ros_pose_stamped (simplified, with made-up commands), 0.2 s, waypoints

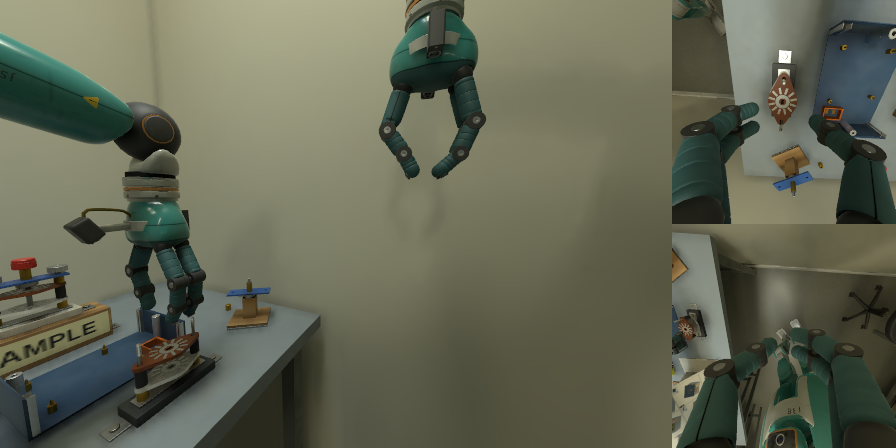R 422 -208 322, 0 0 -100, -55 -83 0, 14, tips 0 -16 146, 12 15 146, -12 15 147. L 561 118 132, 1 0 -100, 63 78 0, 55, tips 0 37 145, 12 -35 146, -12 -36 147. Base. Camera 196 -27 280, 95 -29 -11, -29 -96 0
right_pose: {position: {x: 0.4222, y: -0.2081, z: 0.3218}, orientation: {x: -0.957, y: 0.289, z: 0.000, w: 0.002}}
right_gripper: {position: 0.0141}
right_thumb: {thumb_x: 0.0000, thumb_y: -0.0161, thumb_z: 0.1457}
right_index: {index_x: 0.0115, index_y: 0.0148, index_z: 0.1463}
right_middle: {middle_x: -0.0115, middle_y: 0.0154, middle_z: 0.1469}
left_pose: {position: {x: 0.5605, y: 0.1175, z: 0.1324}, orientation: {x: 0.334, y: 0.943, z: 0.000, w: 0.006}}
left_gripper: {position: 0.0549}
left_thumb: {thumb_x: 0.0000, thumb_y: 0.0366, thumb_z: 0.1454}
left_index: {index_x: 0.0115, index_y: -0.0353, index_z: 0.1464}
left_middle: {middle_x: -0.0115, middle_y: -0.0356, middle_z: 0.1467}
base: {forward: 0.0000, left: 0.0000, turn_left: 0.000}

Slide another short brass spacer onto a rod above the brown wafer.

right_gripper: {position: 0.0142}
right_index: {index_x: 0.0115, index_y: 0.0151, index_z: 0.1471}
right_middle: {middle_x: -0.0115, middle_y: 0.0153, middle_z: 0.1470}
left_pose: {position: {x: 0.5607, y: 0.1175, z: 0.1598}, orientation: {x: 0.326, y: 0.945, z: 0.000, w: 0.008}}
left_gripper: {position: 0.0318}
left_thumb: {thumb_x: 0.0000, thumb_y: 0.0242, thumb_z: 0.1454}
left_index: {index_x: 0.0115, index_y: -0.0229, index_z: 0.1464}
left_middle: {middle_x: -0.0115, middle_y: -0.0232, middle_z: 0.1467}
base: {forward: 0.0000, left: 0.0001, turn_left: 0.000}
